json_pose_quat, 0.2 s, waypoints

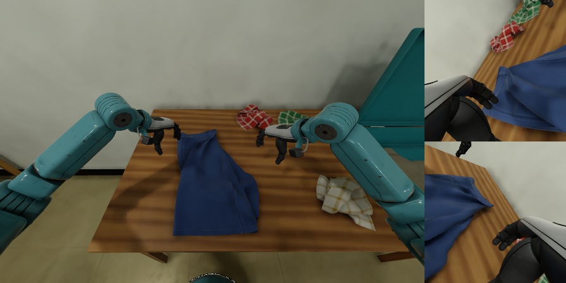R 520 -196 122, 0 0 -100, 88 47 0, 75, tips 15 2 124, 21 92 125, 4 92 125. L 558 157 122, 0 0 -100, -86 52 0, 74, tips 15 -2 124, 21 -91 125, 4 -91 125. Base. Head 0 46. Camera 183 0 520, 70 0 -72, 0 -100 0
{"right": {"position": [0.520, -0.196, 0.122], "rotation": [0.001, -0.516, -0.857, 0.000], "gripper": 0.075, "thumb": [0.015, 0.002, 0.124], "index": [0.021, 0.092, 0.125], "middle": [0.004, 0.092, 0.125]}, "left": {"position": [0.558, 0.157, 0.122], "rotation": [0.000, 0.492, -0.871, -0.001], "gripper": 0.074, "thumb": [0.015, -0.002, 0.124], "index": [0.021, -0.091, 0.125], "middle": [0.004, -0.091, 0.125]}, "base": [0.000, 0.000, 0.000], "head": [0.000, 0.800]}

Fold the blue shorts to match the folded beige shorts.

{"right": {"position": [0.540, -0.106, 0.112], "rotation": [-0.004, -0.519, -0.855, -0.006], "gripper": 0.074, "thumb": [0.015, 0.003, 0.124], "index": [0.021, 0.091, 0.125], "middle": [0.004, 0.091, 0.125]}, "left": {"position": [0.588, 0.147, 0.112], "rotation": [0.000, 0.597, -0.802, -0.002]}, "base": [0.000, 0.000, -0.001], "head": [-0.004, 0.800]}
